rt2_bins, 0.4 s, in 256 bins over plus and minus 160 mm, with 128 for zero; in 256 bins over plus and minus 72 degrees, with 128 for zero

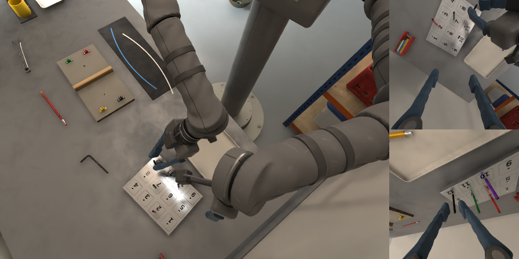R 681 24 68, 51 -29 -81, 50 87 0, 24. L 670 228 170, 0 0 -100, -97 -26 0, 82. Camera 768 188 760, -32 -18 -93, -60 80 5

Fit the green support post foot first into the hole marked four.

0 128 128 137 128 128 128 206 128 128 128 128 128 128 86
